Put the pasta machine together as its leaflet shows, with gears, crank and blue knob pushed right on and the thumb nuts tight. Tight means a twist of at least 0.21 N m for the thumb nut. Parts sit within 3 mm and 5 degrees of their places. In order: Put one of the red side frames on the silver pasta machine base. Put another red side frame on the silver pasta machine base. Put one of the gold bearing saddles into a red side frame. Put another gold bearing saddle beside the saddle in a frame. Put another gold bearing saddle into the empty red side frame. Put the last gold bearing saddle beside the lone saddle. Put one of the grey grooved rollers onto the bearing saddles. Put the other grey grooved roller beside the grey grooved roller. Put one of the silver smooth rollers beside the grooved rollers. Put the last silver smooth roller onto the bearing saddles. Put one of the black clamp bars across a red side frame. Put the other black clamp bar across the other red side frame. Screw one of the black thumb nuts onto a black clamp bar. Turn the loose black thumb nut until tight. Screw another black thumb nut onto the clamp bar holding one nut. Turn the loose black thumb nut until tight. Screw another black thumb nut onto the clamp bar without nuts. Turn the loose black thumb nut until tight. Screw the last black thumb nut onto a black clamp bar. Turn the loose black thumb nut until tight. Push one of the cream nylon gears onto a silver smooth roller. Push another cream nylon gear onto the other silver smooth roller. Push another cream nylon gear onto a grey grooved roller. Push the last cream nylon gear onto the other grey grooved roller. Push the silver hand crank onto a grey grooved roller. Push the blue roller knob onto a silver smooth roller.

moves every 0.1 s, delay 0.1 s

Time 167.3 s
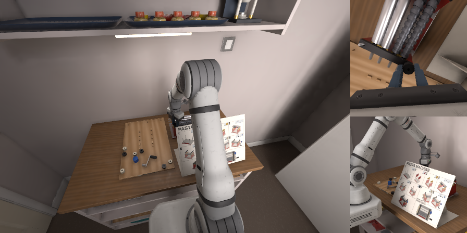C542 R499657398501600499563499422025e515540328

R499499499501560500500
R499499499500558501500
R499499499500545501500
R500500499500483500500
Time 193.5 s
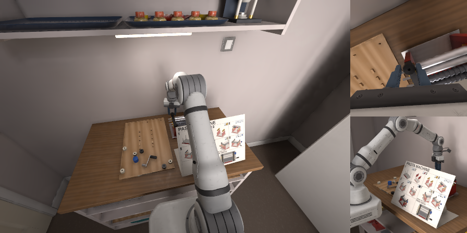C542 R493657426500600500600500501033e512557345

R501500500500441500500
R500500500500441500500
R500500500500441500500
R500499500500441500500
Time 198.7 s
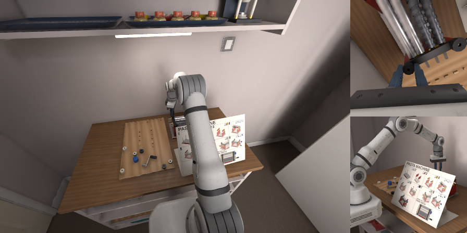C542 R493657427500600500490500401025e512557345

R500499500500439500500
R501499500500440500500
R501499500500441500500
R500500499500441500500
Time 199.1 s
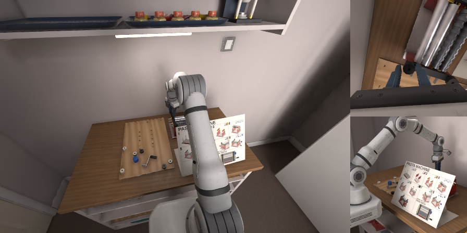C542 R493657427500600500568500427033e512557345

R500500499500441500500
R500500500500441500500
R500499500500441500500
R500500500500440500500
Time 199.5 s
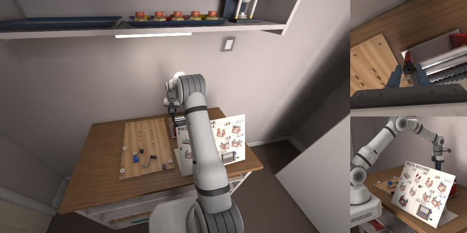C542 R493657427500600500599500511033e512557345

R500500500500440500500
R500500500500441500500
R500500500500441500500
R500500499500441500500
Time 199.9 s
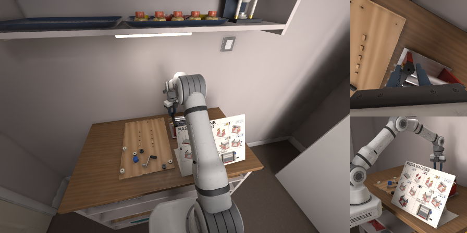C542 R493657427500600499567501574033e512557345

R500499499501440500500
R500499500501440500500
R500499500500441500500
R500500500500441500500
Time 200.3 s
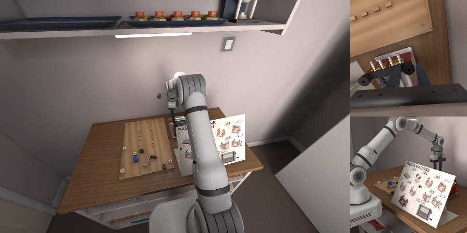C542 R493657427500600500490500599033e512557345

R500500500500441500500
R500500500500441500500
R500499500500441500500
R500500500500440500500
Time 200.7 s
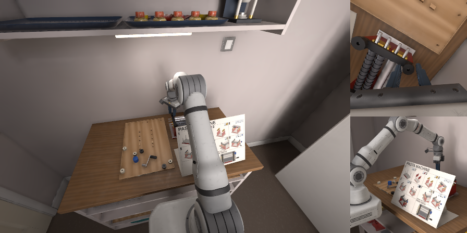C542 R493657427500600499420500560033e512557346

R501500499501448500467
R500500499501487500500
R500499500500530500500
R499499500500554500500
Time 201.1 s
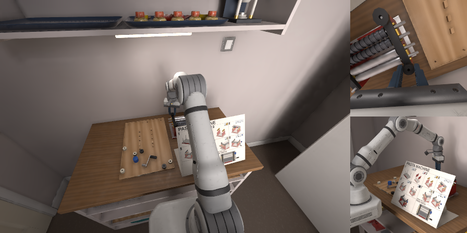C542 R493657426500600500405500530025e512557345

R500499500500559500500
R500499500500560500500
R500499500500560500500
R500499500500559500500
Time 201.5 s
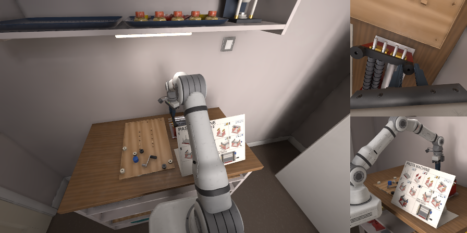C542 R493657426500600500458500591025e512557345

R500499500500559500500
R500499500500560500500
R500499500500560500500
R500499500500559500500
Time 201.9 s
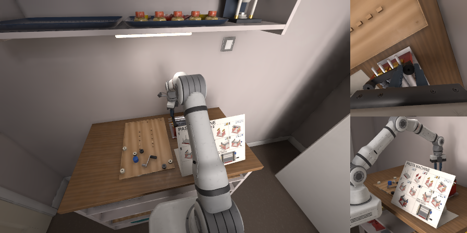C542 R493657427500600500529500596025e512557345

R500499500500559500500
R500499499500560500500
R500499499500560500500
R500499499500559500500
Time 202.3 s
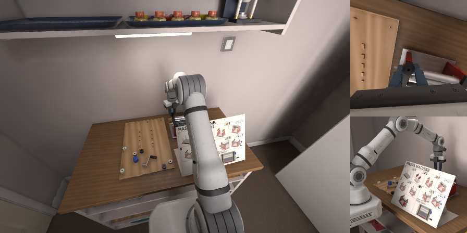C542 R493657427500600500590500543025e512557345

R500499499500559500500
R499499499500559500500
R499499499500560500500
R499498499500560500500
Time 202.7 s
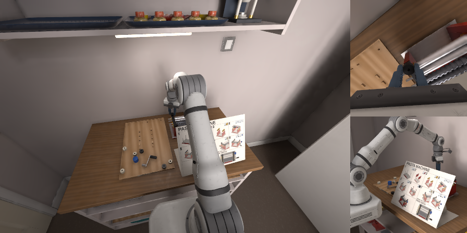C542 R493657427500600500593500462025e512557345

R499498499500559500500
R499498499500559500500
R499498499500560500500
R499498500500560500500
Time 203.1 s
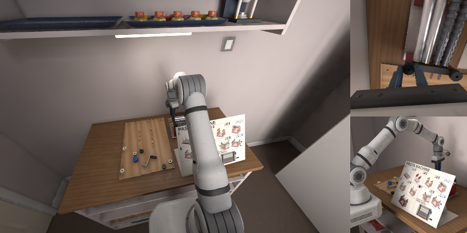C542 R493657426500600499534499406025e512557345

R499498500500559500500
R499498500501559500500
R499498500501559500500
R499498500501560500500
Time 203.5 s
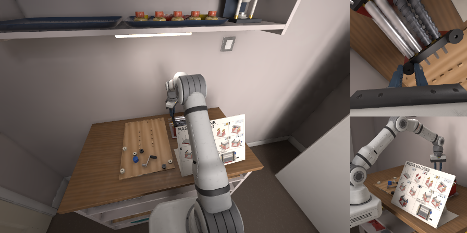C542 R493658426500600499445499417025e512557345

R499498500500556500500
R499498500500537500500
hold
R500500500500500500500
